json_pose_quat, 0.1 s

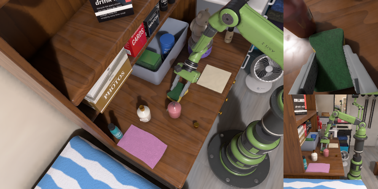R 442 74 779, 12 72 -68, 99 -17 0, 46. Camera 200 503 1681, 38 -33 -87, -84 -52 -17
{"arm": {"position": [0.442, 0.074, 0.779], "rotation": [0.258, -0.701, -0.591, -0.304], "gripper": 0.046}}

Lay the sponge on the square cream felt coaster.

{"arm": {"position": [0.421, 0.074, 0.778], "rotation": [0.256, -0.703, -0.590, -0.304], "gripper": 0.044}}
